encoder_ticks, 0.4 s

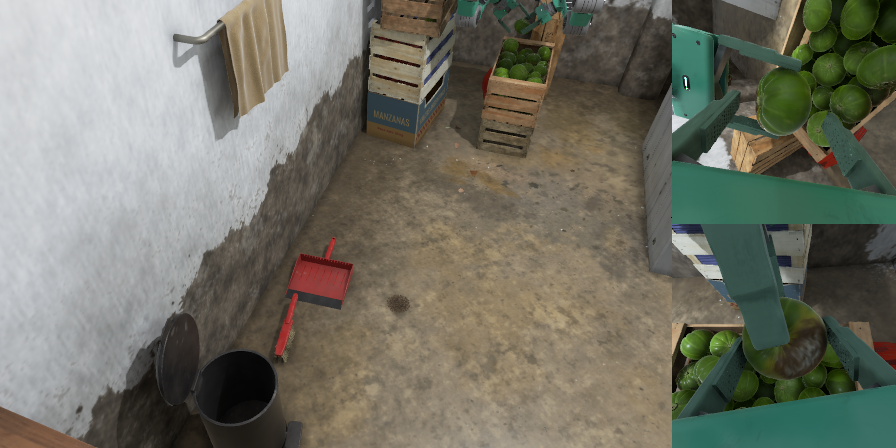R joints -7 -2 23 69 86 -113 121, 430 4 567, -13 75 -65, 97 22 6, 91. L joints -5 -27 40 81 72 -92 41, 423 30 588, 20 -71 -68, -11 67 -73, 104. Torso joints 76. Base. Camera -2406 -68 1758, 66 27 -70, 36 -93 -1
1966,2030,2305,2838,3032,767,3422,91,1986,1740,2500,2971,2869,997,2511,104,76,0,0,2048

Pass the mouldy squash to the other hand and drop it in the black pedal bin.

1967,2030,2305,2838,3034,765,3422,82,1938,1787,2459,2916,2843,1099,2468,104,76,0,0,2048
